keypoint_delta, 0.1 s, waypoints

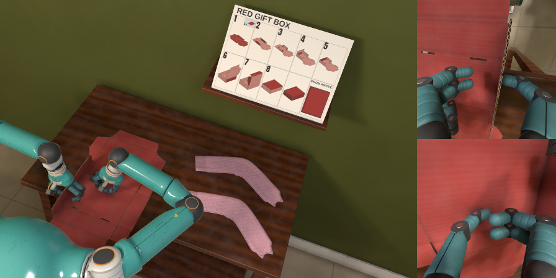R -206 1437 976, -24 97 8, -91 -25 33, 0, tips 0 0 145, 12 11 108, -12 12 108. L -327 1416 920, 19 98 -6, -93 20 32, 42, tips 0 31 130, 12 -28 131, -12 -28 131. Base. Camera 1455, 10 74 66, 99 -13 0

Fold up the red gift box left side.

R500507500506501495496499499t500488506i500501500m500501500 L512500492508499499499499502t500498499i500499500m500499500 B500500500
